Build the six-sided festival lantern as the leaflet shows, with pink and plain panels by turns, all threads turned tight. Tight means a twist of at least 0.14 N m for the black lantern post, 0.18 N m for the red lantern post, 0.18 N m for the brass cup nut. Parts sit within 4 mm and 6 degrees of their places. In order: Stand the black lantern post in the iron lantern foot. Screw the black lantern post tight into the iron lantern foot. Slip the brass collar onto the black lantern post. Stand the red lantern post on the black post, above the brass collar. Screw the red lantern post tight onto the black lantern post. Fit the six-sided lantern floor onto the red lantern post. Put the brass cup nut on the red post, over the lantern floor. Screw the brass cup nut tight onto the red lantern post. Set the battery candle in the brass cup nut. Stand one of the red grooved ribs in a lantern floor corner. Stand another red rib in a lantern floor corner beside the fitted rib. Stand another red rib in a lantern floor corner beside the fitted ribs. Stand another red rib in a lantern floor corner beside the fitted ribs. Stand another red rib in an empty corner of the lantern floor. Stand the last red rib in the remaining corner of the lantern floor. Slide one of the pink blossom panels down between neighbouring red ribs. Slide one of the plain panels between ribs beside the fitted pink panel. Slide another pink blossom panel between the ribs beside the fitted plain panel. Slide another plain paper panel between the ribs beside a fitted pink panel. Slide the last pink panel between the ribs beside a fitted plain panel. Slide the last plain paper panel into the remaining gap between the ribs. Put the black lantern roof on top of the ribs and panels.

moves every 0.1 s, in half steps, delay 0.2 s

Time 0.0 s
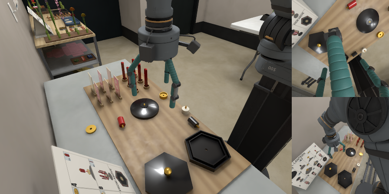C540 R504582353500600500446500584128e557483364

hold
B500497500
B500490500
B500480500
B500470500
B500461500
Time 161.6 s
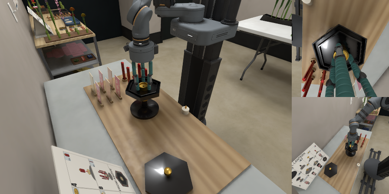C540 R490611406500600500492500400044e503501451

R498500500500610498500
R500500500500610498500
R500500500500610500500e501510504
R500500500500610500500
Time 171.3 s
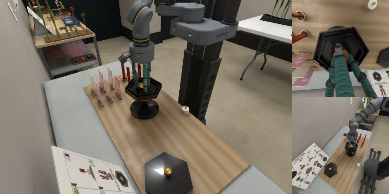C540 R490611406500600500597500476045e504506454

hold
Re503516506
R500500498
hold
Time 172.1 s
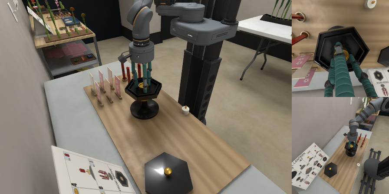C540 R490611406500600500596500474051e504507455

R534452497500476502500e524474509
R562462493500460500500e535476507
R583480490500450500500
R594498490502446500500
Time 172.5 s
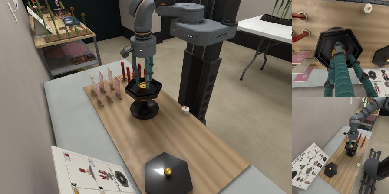C540 R495602405500600499599500486054e509502457

R596510490502444500500
R589526489500444500500
R583542490500442500500
R573558491500444498500
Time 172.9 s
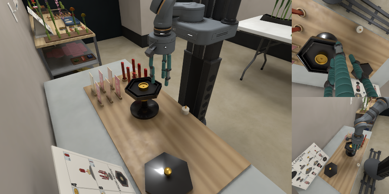C540 R515603403500600500596500527054e519501454

R568568492500446498500
R562574493500446500500
R560572493498446500500
R554564494498454498500
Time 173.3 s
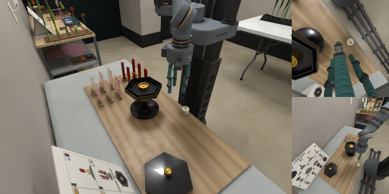C540 R530615401500600501577500564054e527508447

R542554496498464498500
R524540498500478498500
R512528498500488498500
R504514497
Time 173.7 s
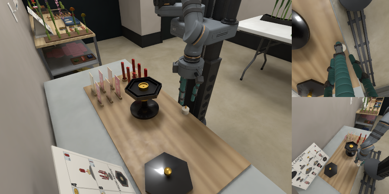C540 R540628400500600500555500583055e532515443

R500504500498500500500
hold
hold
R499510496
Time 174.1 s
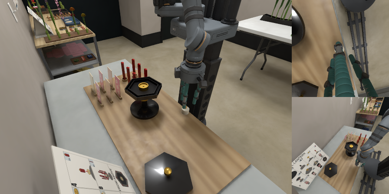C540 R541631400500600500551500586054e533517442

R497524494
R497538496
R500546498
R500542502
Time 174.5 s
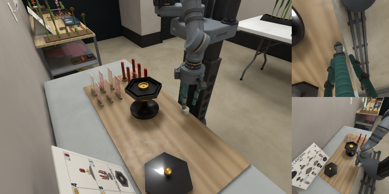C540 R541635399500600500551500586054e533521440

R500530500
R500516500
hold
hold
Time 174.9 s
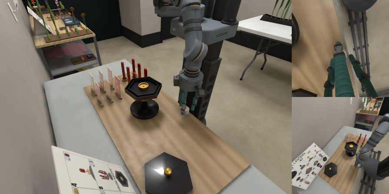C540 R541643399500600500551500586054e534526438

hold
R500500500500500500479
hold
hold
hold
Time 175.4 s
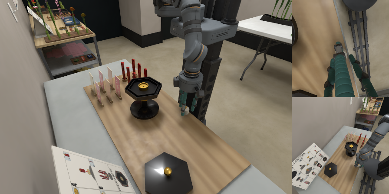C540 R541643399500600500551500586053e534526439

hold
hold
R500500500500500500496
hold
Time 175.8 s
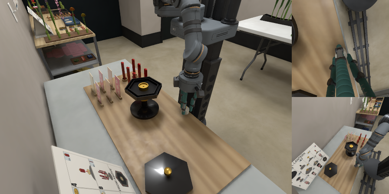C540 R541643399500600500551500586036e534526439

hold
hold
hold
R498488500
R496472501500498500500
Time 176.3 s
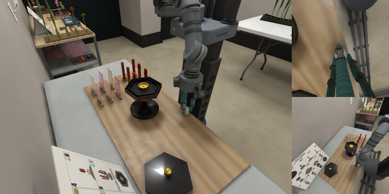C540 R541643399500600500551500586035e534526439

R486450502500494500500
R470432504500488500500
R455414507502482500500e468442531
R441404509502478500500e460434532
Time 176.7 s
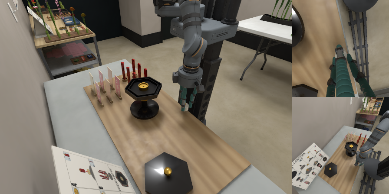C540 R538633399500600499547501588035e531518442

R435398510502476500500e458430531
R432400508502474502500e461434534
R423410510502472502500
R409424512502472502500
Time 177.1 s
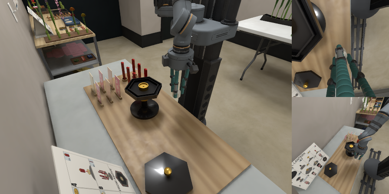C540 R525612401500600499530501595035e523504450

R395452514502474500500
R387478515502474500500
R395494512502478500500
R412500509500482502500
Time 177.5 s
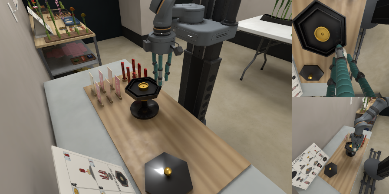C540 R503600404501600500511500599035e511497455

R444508506500488502500
R470514504498494502500
R490510501
hold
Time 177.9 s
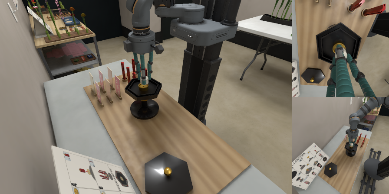C540 R490602406501600500501500600035e504499455

R500500500
hold
R500502500
R500508500
R500516500
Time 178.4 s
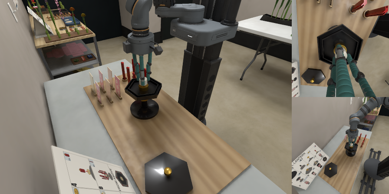C540 R490602406500600499501501600035e504499455

R500520500
R500520500
R500512500
hold
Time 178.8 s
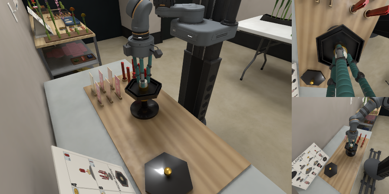C540 R490606406500600500501500600035e504501454

hold
R500502500502498500510
R500502500502498500508
R500502500500500500500
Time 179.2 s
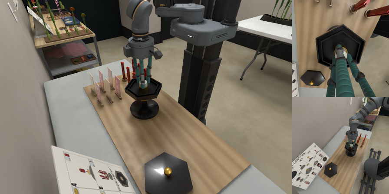C540 R490606406500600500501500600036e504501454

R500500500
hold
hold
hold
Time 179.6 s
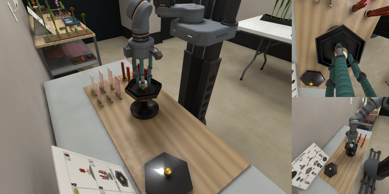C540 R490607406500600500501500600044e504501454

R500488500
R500474500
R499452504500496500500
R496436513500486500500
R487440536500468500500
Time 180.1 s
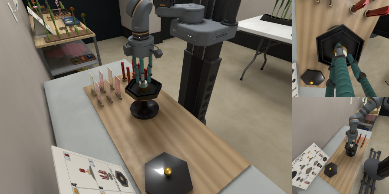C540 R490603406500600500500500600044e504498456

R477460562500450500500
R471484579502442500500
R470502583502440500500
R471520579502440500500
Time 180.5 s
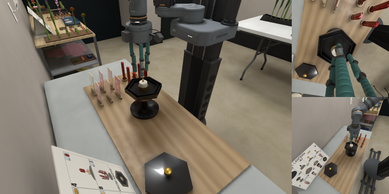C540 R486592416500600499473501596044e503490467

R473534575502440500500
R474546571502440500500
R477554564500442500500
R480552556500450500500
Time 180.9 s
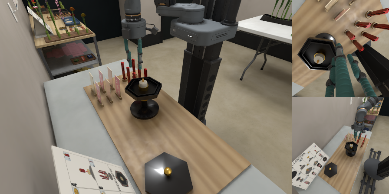C540 R480597433500600500434500575044e501489476

R484544545500460500500
R490532528500474500500
R496524513500488500500
R499514504
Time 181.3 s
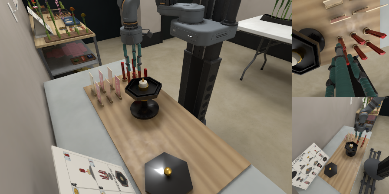C540 R477608444500600500412500548044e497492478

hold
R500500500
hold
hold
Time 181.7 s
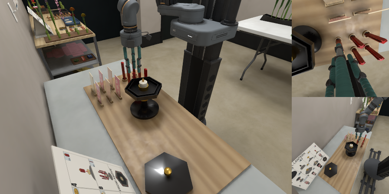C540 R476610445500600500411500545044e497492478

hold
R500500498
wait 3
R502508500500500500492
R504520499
R504536499
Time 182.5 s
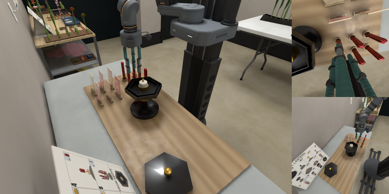C540 R476611444500600500411500545043e497493478

R502544500
R500538502
R500526502
R500514500
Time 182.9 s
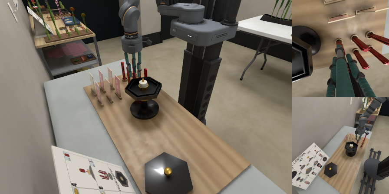C540 R477618444500600500411500546036e495496475

hold
hold
hold
R500500500500500500464
hold
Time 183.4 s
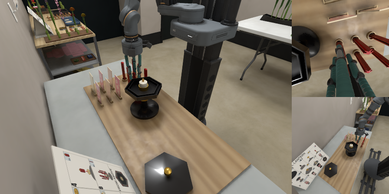C540 R477621444500600500411500545036e494499474

hold
hold
hold
hold
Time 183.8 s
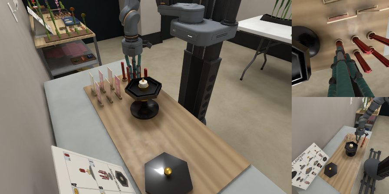C540 R477621444500600500411500545016e494499474

hold
hold
hold
hold
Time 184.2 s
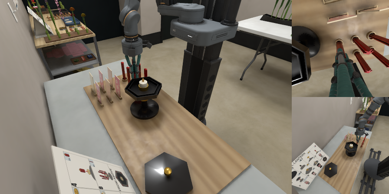C540 R477621444500600500411500545012e494499474

hold
hold
R500488500
R502474500
R503450495500506500500
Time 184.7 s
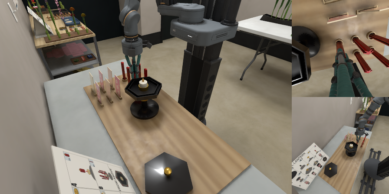C540 R477621444500600500411500545011e495498474

R505432491502516500500
R510414482502528500500
R512404474502540500500e528462526
R514400470502544500500
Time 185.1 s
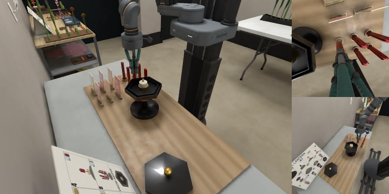C540 R478609443500600500415500552011e498490478

R514400472500544500500
R515400467500546500500
R517402465502548498500
R523412454502548498500
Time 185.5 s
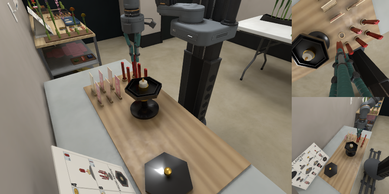C540 R481587437499600499436500576011e504482483

R529428439502550500500
R537452424502550500500
R543474411500550500500
R547496406500548500500
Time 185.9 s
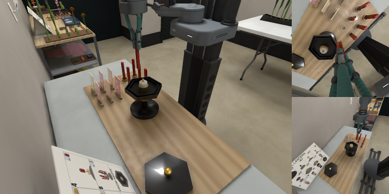C540 R485571428500600500463500593011e506480480

R547510406500546500500
R545526408500546500500e513536423
R542538415498544502500e515542427
R536544430498538502500e515538441
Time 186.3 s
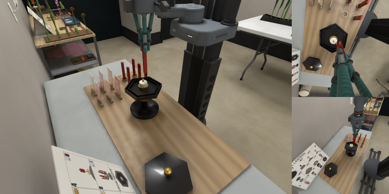C540 R496569406501600501502499600011e509486459

R528542445496532501500e511532454
R515534465496520501500e506524473
R506526485498508500500e502518486
R501514496
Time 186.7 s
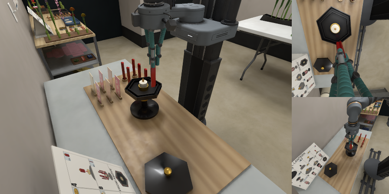C540 R503578392500600501528499596011e512493448

hold
hold
hold
R498508500500502500500
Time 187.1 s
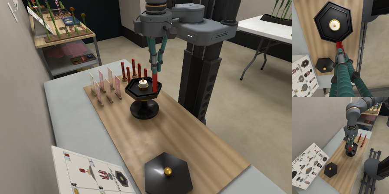C540 R503581391500600500530500595011e512494448

R496516499
R498522498
R500522498
R502520500
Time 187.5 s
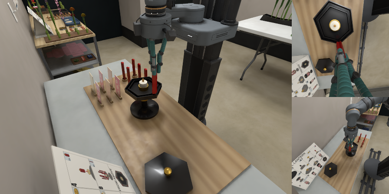C540 R503584391500600500531500595011e511496447

R502516500
R500510500
hold
hold
